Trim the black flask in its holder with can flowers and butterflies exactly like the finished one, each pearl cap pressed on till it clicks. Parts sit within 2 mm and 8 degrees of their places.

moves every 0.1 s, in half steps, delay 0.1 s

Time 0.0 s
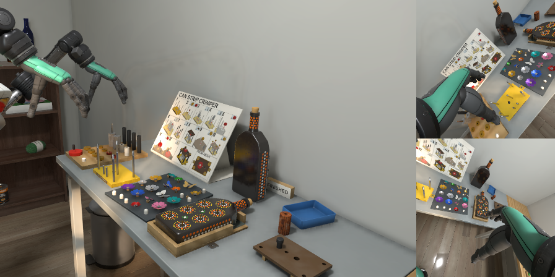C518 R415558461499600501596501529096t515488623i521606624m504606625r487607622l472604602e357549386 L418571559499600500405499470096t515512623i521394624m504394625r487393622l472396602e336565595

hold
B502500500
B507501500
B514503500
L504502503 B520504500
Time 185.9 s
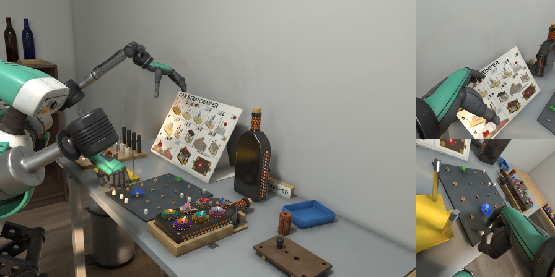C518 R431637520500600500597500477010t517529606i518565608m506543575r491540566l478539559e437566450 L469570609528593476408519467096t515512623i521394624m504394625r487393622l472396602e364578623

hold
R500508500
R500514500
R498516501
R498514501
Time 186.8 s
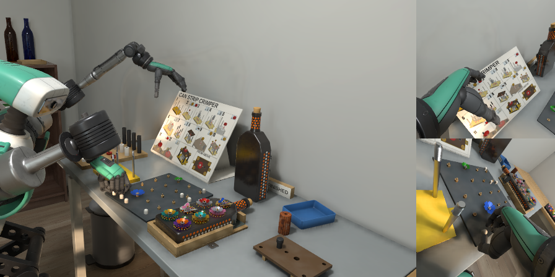C518 R431641521500600500597500477010t517529606i518565608m506543575r491540566l478539559e438568452 L469570609528593476408519467096t515512623i521394624m504394625r487393622l472396602e364578623

Rt500503500i500497500
Rt500505500i500495500
hold
Ri501495500
Ri501495500
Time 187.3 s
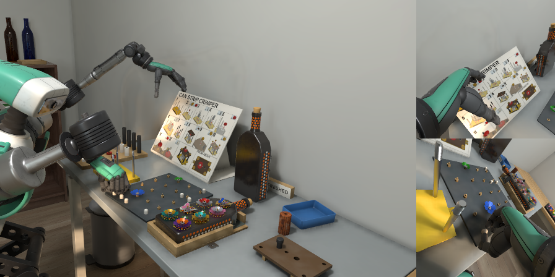C518 R431642521500600500597500477004t517533607i518561608m506543575r491540566l478539559e438568452 L469570609528593476408519467096t515512623i521394624m504394625r487393622l472396602e364578623

R499500498t500501500i501495500
Rt500498500i500499500
Rt500500499i500499499m500500498r500500499l500500499
R500500500m500500497r500500497l501501498
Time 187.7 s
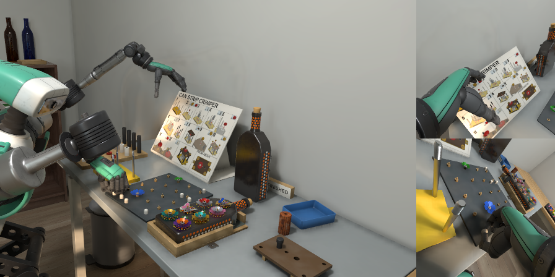C518 R431642520500600500597500477002t517533607i519557608m506543575r491540566l478539559e438568452 L469570609528593476408519467096t515512623i521394624m504394625r487393622l472396602e364578623

Rt500503499i500498499m500500497l501500497
Rt501503499m500500497r500500497l500500498
Ri500498499m500500497r499501498l500501498
hold
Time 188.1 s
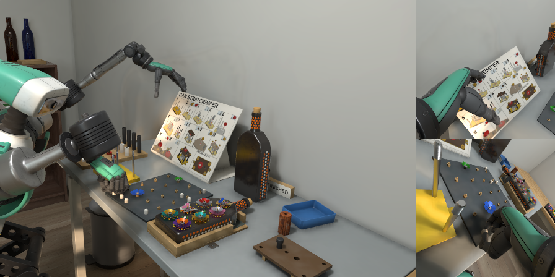C518 R431642520500600500597500477002t517534606i518557608m507543571r491540563l479539557e438568452 L469570609528593476408519467096t515512623i521394624m504394625r487393622l472396602e364578623

R500498500r500501499
R500492500
R500482500e493486495
R499468498
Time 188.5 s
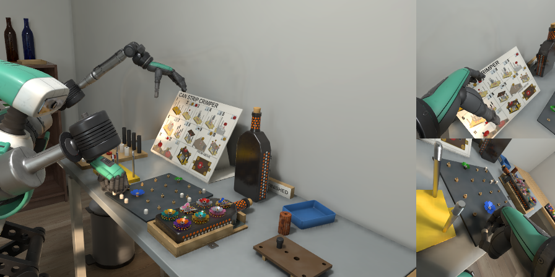C518 R431641521500600500597500477001t518534606i518557608m507543569r490541561l479540555e438568452 L469570609528593476408519467096t515512623i521394624m504394625r487393622l472396602e364578623

R502456495
R520448478
R539444459
R556452439
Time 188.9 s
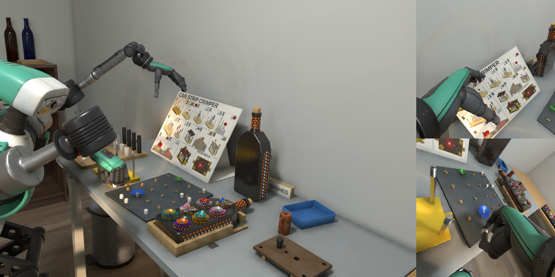C518 R433633519500600500597500477001t518534606i518557608m507543569r490541561l479540555e436565447 L469570609528593476408519467096t515512623i521394624m504394625r487393622l472396602e364578623

R565464430e482512401
R571474424e477520401
R571480424e476530407
R571486424e473534415
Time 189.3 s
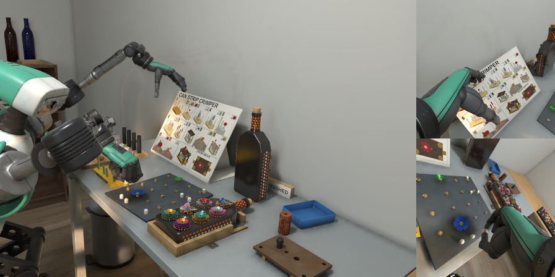C518 R444625507499600500597501478001t518534606i518557608m507543569r490541561l479540555e433567426 L469570609528593476408519467096t515512623i521394624m504394625r487393622l472396602e364578623

R573490423e471536423
R573492423e469538428
R571496424e470538439
R571498424e470538448
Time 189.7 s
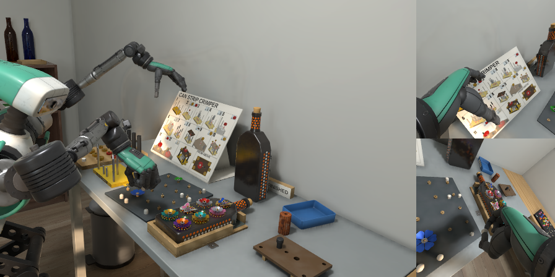C518 R461622489499600500598501478001t518534606i518557608m507543569r490541561l479540555e426575409 L469570609528593476408519467096t515512623i521394624m504394625r487393622l472396602e364578623

R571500424e471538454
R564504433e477534465
R552508443e480522474
R533512464e487514484
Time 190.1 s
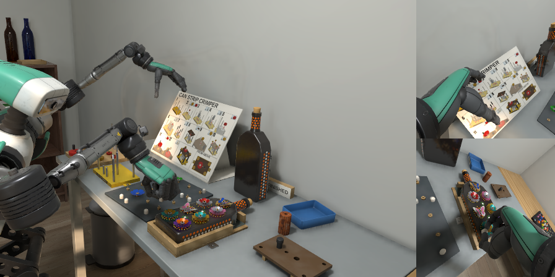C518 R476622473499600500598501478001t518534606i518557608m507543569r490541561l479540555e420583399 L469570609528593476408519467096t515512623i521394624m504394625r487393622l472396602e364578623

R518512482t499501500i500497499m500500499
R506510495
R500506500499500498500
R498500501
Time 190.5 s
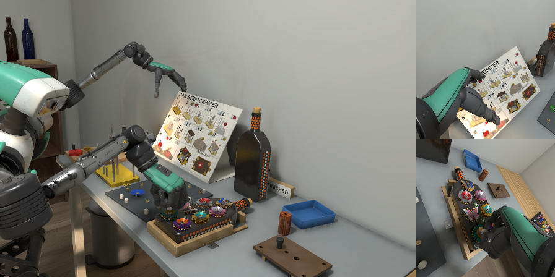C518 R481625468499600500598501478001t517534606i518557608m507543568r490541561l479540555e419585396 L469570609528593476408519467096t515512623i521394624m504394625r487393622l472396602e364578623

hold
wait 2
R500500500
R499502503
R498504501
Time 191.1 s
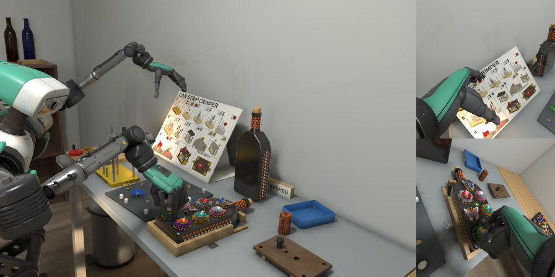C518 R481625468500600500598500478001t517534606i518557608m507543568r490541561l479540555e419585396 L469570609528593476408519467096t515512623i521394624m504394625r487393622l472396602e364578623

R500504500
R500504500
R500506500
hold
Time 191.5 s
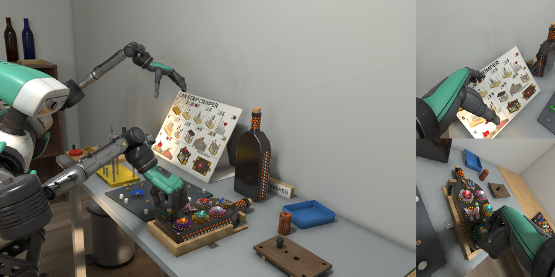C518 R481626468500600500598500478001t517534606i518557608m507543568r490541561l479540555e419586397 L469570609528593476408519467096t515512623i521394624m504394625r487393622l472396602e364578623

hold
hold
hold
Rt500501500i500499500
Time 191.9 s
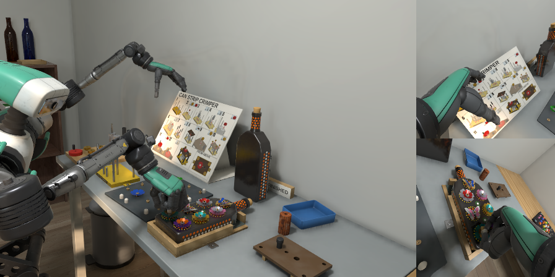C518 R481627468500600500598500478001t517534607i518557608m507543568r490541561l479540555e419586396 L469570609528593476408519467096t515512623i521394624m504394625r487393622l472396602e364578623

Rt500499500i500501500
Rt500498500i500502500
Rt500498500i500502500
Rt500497500i500503500
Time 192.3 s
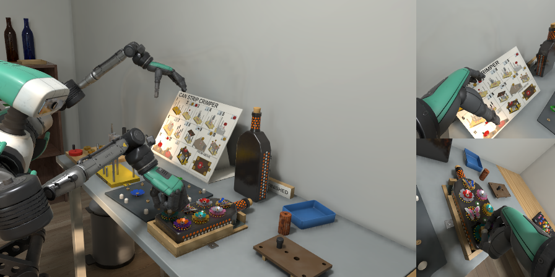C518 R481627468500600500598500478004t517532607i518558608m507543568r490541561l479540555e419586396 L469570609528593476408519467096t515512623i521394624m504394625r487393622l472396602e364578623

Rt500499500i499504500m500500502r500500502l500500501
Rt500501500m500500504r500499503l500500502
Rm500500505
R500494500m500500502r500500502l500500502
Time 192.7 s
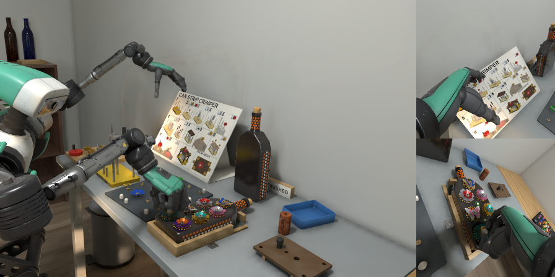C518 R481627468500600500598500478007t517531607i518562609m507543571r490540563l479540557e419586396 L469570609528593476408519467096t515512623i521394624m504394625r487393622l472396602e364578623

R500490500i500499499m500500502r500500502
R499488498
R499488498l500499501
R499492498
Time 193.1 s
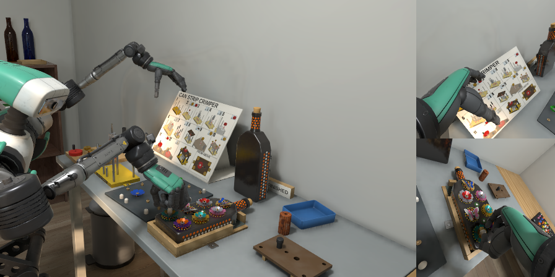C518 R481625468500600500598500478006t517532607i518562608m507543573r491540565l478540558e419585397 L469570609528593476408519467096t515512623i521394624m504394625r487393622l472396602e364578623

hold
hold
Rt501505500i501495500l501500501
hold
Ri500495500
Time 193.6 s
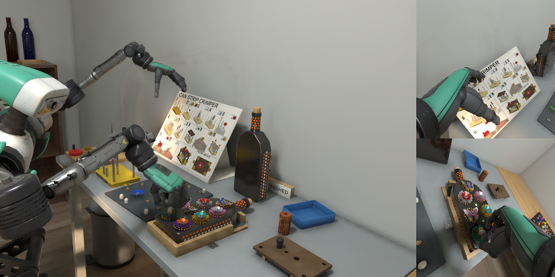C518 R481624468500600500598500478004t517533607i518561608m507543574r491540566l479539559e419585396 L469570609528593476408519467096t515512623i521394624m504394625r487393622l472396602e364578623

Ri500495500
Ri501495500
Rt500501500i501495500
Rt499502500
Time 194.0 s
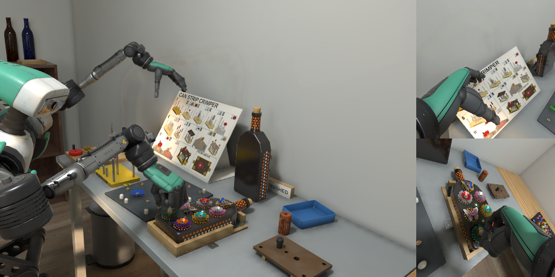C518 R481624468500600500598500478000t518537607i519554608m507543574r491540566l479539560e419585396 L469570609528593476408519467096t515512623i521394624m504394625r487393622l472396602e364578623

Rt500504500
R500502500t500505500
R500506500t500501499i500499499
R499512498t500502498i500497498m500500498r500500498l500500498
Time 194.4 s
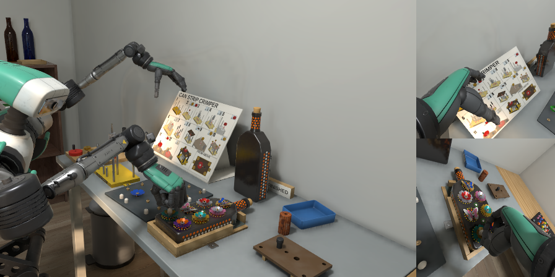C518 R481625468500600500598500478000t518540607i519552609m507543574r491540566l479539560e419585397 L469570609528593476408519467096t515512623i521394624m504394625r487393622l472396602e364578623

R497516499m500500497r500500497
R498520501t502513492i503487491l500500497
R500526500t504523484i505478483m500500497r500500497
R499530498t506529477i507474477m500500497r499500497l500500498
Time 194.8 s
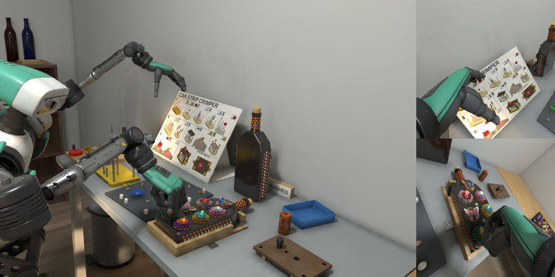C518 R481626468501600500598499478000t517541605i519551606m507543571r491540563l479540557e419586396 L469570609528593476408519467096t515512623i521394624m504394625r487393622l472396602e364578623

R499532498m500500497l500500498
Rt506528478m500500497r500500497l501501498
Rm500500497l501501498
R502526499m500500497r500501497l500501498
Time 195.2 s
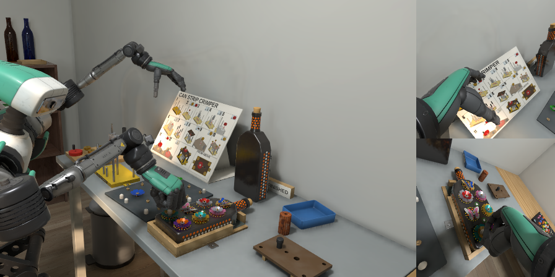C518 R481626468502600501598498478000t517541604i519551606m507543567r490540559l479540555e418586396 L468570609528593476408519467096t515512623i521394624m504394625r487393622l472396602e364578623

R502518499l500500498
R502510499m500501498l500500498
R502502499r500501499l500501498
R502498499t505524481i506477481m500501500r500501500l500501499
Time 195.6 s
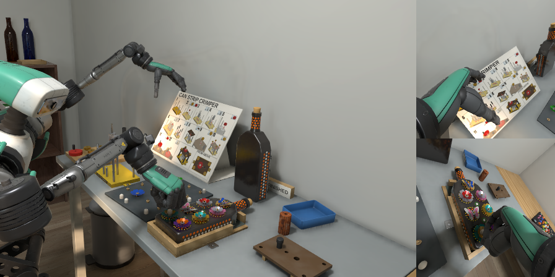C518 R481626468501600500598499478000t517542605i519551606m507544564r490541557l479541552e419586396 L469570609528593476408519467096t515512623i521394624m504394625r487393622l472396602e364578623

R502498499t503511493i503490492m499501503r500500502l500500502
R499494498t501494499i499507499m500499505r500499506l500499503
R497486499t500487502i498514501m500499508l500498505
R500486500t500487503l500499503
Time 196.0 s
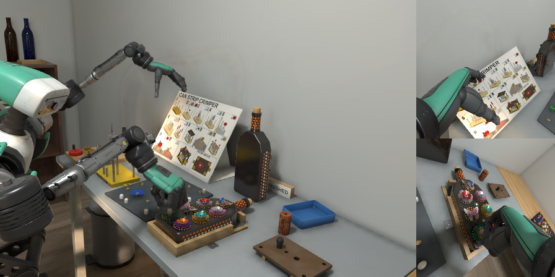C518 R481625468500600500598500478000t518540604i519554606m507544568r490541561l478541554e419586396 L469570609528593476408519467096t515512623i521394624m504394625r487393622l472396602e364578623

Rt500492502m499500505r500500502
Rr500500502l501500502
R498500501t500499499r500500502
Rm500500501r500500502
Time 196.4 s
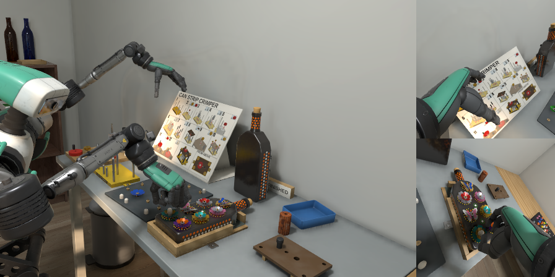C518 R481623468500600500598500478010t518529607i517565608m506543574r490540564l479540557e419586397 L469570609528593476408519467096t515512623i521394624m504394625r487393622l472396602e364578623

R498496501l500500502
R501490502500502500500
R505486513500504500500
R511486530500506500500e522472529
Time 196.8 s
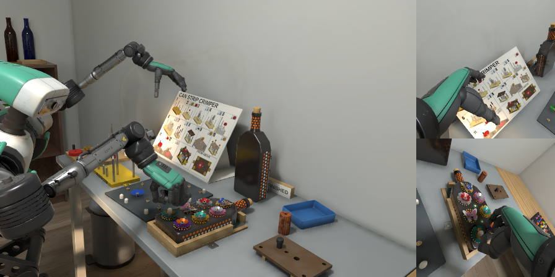C518 R481622469500600500597500477011t518529606i517565608m506543574r490540566l479540559e419585397 L469570609528593476408519467096t515512623i521394624m504394625r487393622l472396602e364578623

R521490552500510500500e538464550
R527494574500510500500e549460571
R534500591500510500500e555466588
R536500599500510500500e550466596
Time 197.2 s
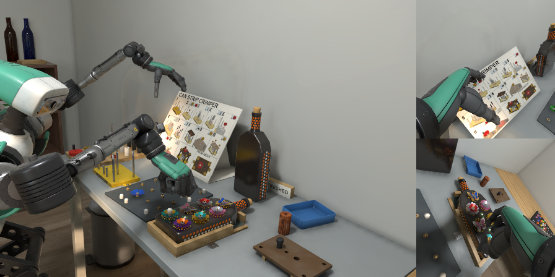C518 R486620481500600500596500471011t518529606i517565608m506543574r490540566l479540560e427578407 L469570609528593476408519467096t515512623i521394624m504394625r487393622l472396602e364578623

R537504600500510500500
R536506599502508499500
R536514599502508499500
R538518598502508499500
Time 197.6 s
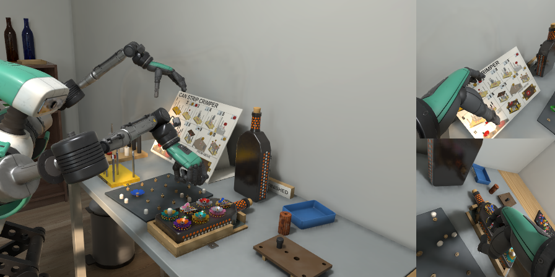C518 R494621502499600500593500464011t518529606i517565608m506543574r490540566l479540560e437573429 L469570609528593476408519467096t515512623i521394624m504394625r487393622l472396602e364578623

R538524598502510499500e520508611
R536530594502510499500
R530540583499510498500
R525550566499510498500
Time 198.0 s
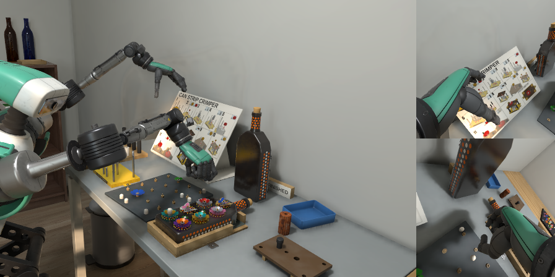C518 R502627522499600500591501458011t518529606i517565608m506543574r490540566l479540560e442575453 L469570609528593476408519467096t515512623i521394624m504394625r487393622l472396602e364578623

R517548541502508499500
R509538518
R504524503
R499512498
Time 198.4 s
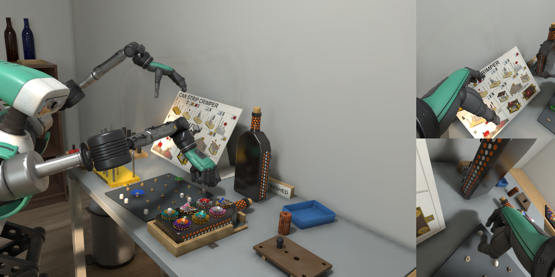C518 R505636530499600500588501453011t518529606i517565608m506543574r490540566l479540560e443582466 L469570609528593476408519467096t515512623i521394624m504394625r487393622l472396602e364578623

R499504498499500498500
R500500500
hold
hold
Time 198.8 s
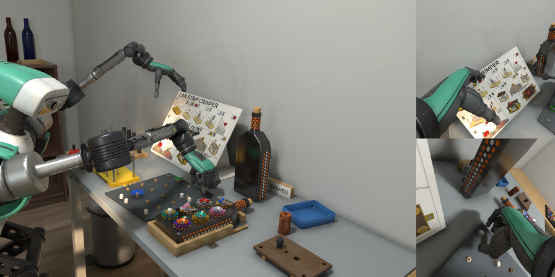C518 R505637530500600500588500453011t518529606i517565608m506543574r490540566l479540560e443583466 L469570609528593476408519467096t515512623i521394624m504394625r487393622l472396602e364578623

hold
R500506500
R500512500
R500516500
R500514500
R499512498e500500500
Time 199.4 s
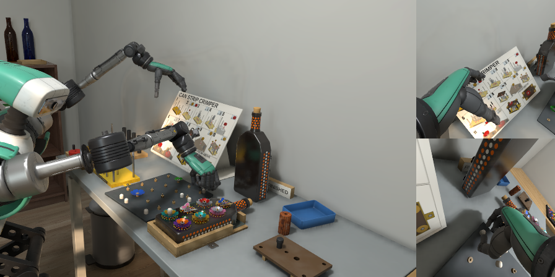C518 R505640530500600500589500453011t518529606i517565608m506543574r490540566l479540560e443584466 L469570609528593476408519467096t515512623i521394624m504394625r487393622l472396602e364578623

R499508498e498496501
hold
hold
hold
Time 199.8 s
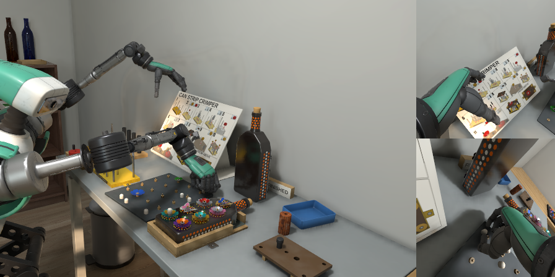C518 R505641530500600500588500453011t518529606i517565608m506543574r490540566l479540560e443584466 L469570609528593476408519467096t515512623i521394624m504394625r487393622l472396602e364578623

Rt500503500i500497500
Rt500505500i501495500
Ri501495500
Ri501495500
